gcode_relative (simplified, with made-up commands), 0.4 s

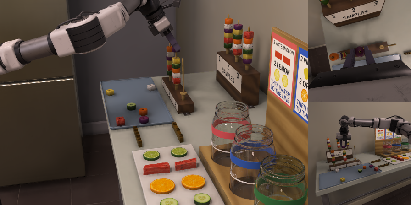R 823 299 201, 50 12 -86, 22 -97 0, 28. Base. Camera 839 -1265 643, -6 92 -39, 100 5 -4

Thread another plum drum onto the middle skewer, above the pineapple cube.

G91 G1 X-0.2 Y0.1 Z-3.8 A0.0 B0.0 C0.0 S25.7
